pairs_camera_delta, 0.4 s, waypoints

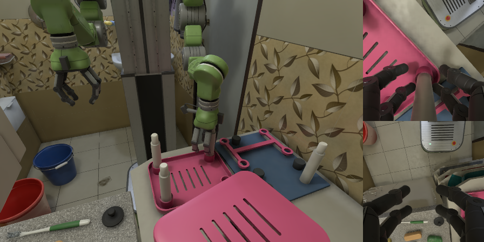R -302 -70 577, 1 84 54, 98 -10 14, 39, tips 18 -28 147, 18 27 146, -18 27 146, -18 -27 146. L 82 82 645, 1 84 54, 46 -48 75, 48, tips 18 32 147, 18 -32 146, -18 -20 150, -18 22 151. Base. Camera 487, -1 -84 -55

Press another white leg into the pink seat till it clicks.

R: position x=+0 y=-1 z=+0 grip=+1 thumb thumb_x=+0 thumb_y=+0 thumb_z=+0 index index_x=+0 index_y=+1 index_z=+0 middle middle_x=+0 middle_y=+1 middle_z=+0 ring ring_x=+0 ring_y=-1 ring_z=+0 | L: position x=+0 y=+14 z=+13 rotation rx=+0.4 ry=-0.1 rz=+0.2 grip=+11 thumb thumb_x=+0 thumb_y=+5 thumb_z=+0 index index_x=+0 index_y=-6 index_z=+0 middle middle_x=+0 middle_y=-8 middle_z=-2 ring ring_x=+0 ring_y=+8 ring_z=-4 | base forward=+0 left=+0 turn_left=+0.0
